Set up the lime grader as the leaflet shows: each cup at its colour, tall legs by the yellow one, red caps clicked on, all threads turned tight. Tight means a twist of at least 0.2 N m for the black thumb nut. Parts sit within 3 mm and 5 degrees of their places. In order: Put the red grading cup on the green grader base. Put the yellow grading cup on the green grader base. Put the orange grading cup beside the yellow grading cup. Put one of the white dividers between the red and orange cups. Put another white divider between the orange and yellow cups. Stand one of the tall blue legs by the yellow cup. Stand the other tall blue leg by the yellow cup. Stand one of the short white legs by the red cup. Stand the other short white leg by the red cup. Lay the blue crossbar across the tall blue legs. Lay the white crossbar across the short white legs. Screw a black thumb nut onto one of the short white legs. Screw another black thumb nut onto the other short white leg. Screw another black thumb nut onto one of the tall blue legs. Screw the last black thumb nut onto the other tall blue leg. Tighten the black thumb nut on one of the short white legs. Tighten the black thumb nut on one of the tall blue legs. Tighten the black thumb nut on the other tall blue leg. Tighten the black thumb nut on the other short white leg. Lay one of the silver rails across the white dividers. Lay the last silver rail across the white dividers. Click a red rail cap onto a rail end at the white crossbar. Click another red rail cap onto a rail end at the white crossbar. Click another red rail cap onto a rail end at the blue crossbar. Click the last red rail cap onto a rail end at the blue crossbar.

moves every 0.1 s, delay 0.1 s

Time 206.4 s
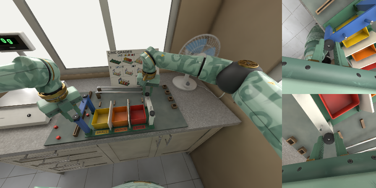C544 R512598349500600501404500527026e568538305 L430589306500600499573501568024e370534267

R499499500499557501500 L501499500501557499500
R500499500500557501500 L501499500501556499500
R500499500500557501500 L500500499501556499500e500502499
R500499500500557501500 L500500499501557499500
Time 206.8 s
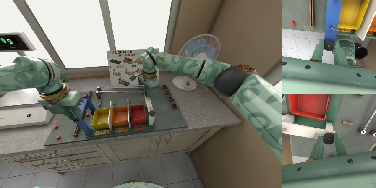C544 R512598349500600501456499590026e569541305 L431589306499600499600501492024e370537267

R500499500500556500500e498512500 L500499500501556499500
R500500500500551500500 L500499500500551499500
R500500501500541500500 L500499500500542500500
R500500501500524500500 L500500500500526500500
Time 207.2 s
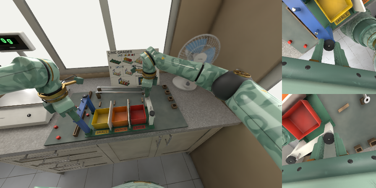C544 R512598349501600501530499595024e569545305 L430589306500600499568500427026e370538267

L500500500500511500500
R500500501500503500500
hold
hold
